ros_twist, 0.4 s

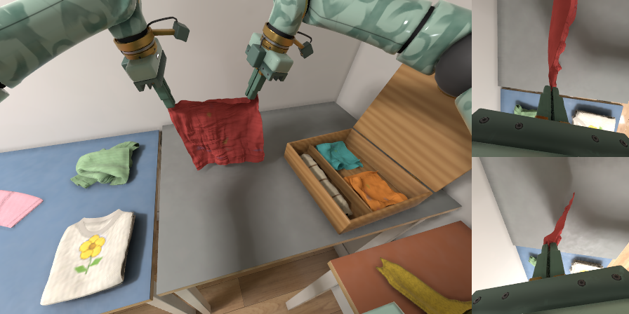R 612 -174 270, 18 30 -94, -95 -21 -25, 2. L 618 34 271, 13 -18 -97, -98 13 -16, 2. Base. Head -14 46. Camera 174 -20 504, 68 -17 -72, -25 -97 0

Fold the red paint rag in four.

right_twist: {linear: {x: 0.028, y: -0.003, z: 0.067}, angular: {x: 0.13, y: 0.05, z: -0.42}}
right_gripper: {position: 0.004}
left_twist: {linear: {x: 0.014, y: 0.003, z: 0.063}, angular: {x: -0.02, y: -0.08, z: 0.26}}
left_gripper: {position: 0.004}
cmd_vel: {linear: {x: 0.000, y: 0.000}, angular: {z: 0.000}}
head: {pan: 0.00, tilt: 0.00}
